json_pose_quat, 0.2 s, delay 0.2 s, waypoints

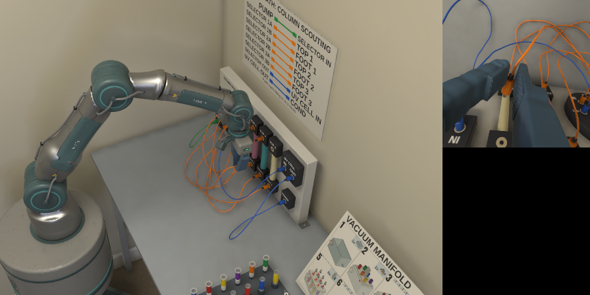R 586 -237 230, 4 2 -100, 28 96 3, 11. Base. Camera -201 -1169 1451, 44 58 -69, 79 -61 0
{"arm": {"position": [0.586, -0.237, 0.230], "rotation": [0.019, 0.143, 0.989, 0.013], "gripper": 0.011}, "base": [0.000, 0.000, 0.000]}

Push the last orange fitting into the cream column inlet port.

{"arm": {"position": [0.651, -0.245, 0.247], "rotation": [0.002, 0.092, 0.996, 0.002], "gripper": 0.005}, "base": [0.000, 0.001, 0.000]}
